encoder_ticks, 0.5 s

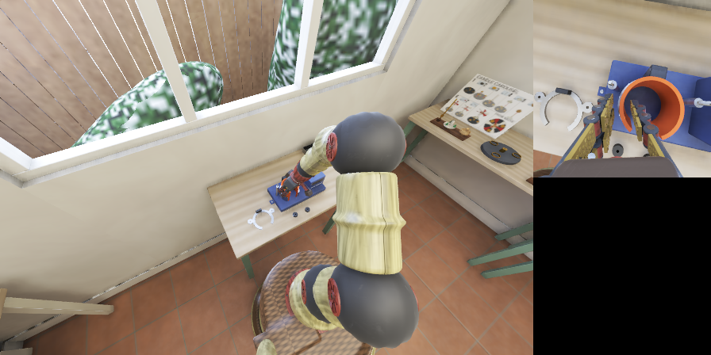R joints 23 -7 55 102 40 21 -80, 491 -122 107, 29 13 -95, 36 -93 -2, 28. Torso joints 257. Camera 44 162 920, 55 -23 -80, -38 -93 0
2308,1966,2677,3208,2508,2291,1134,28,257

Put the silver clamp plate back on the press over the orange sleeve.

2317,1931,2627,3255,2449,2322,1174,31,257
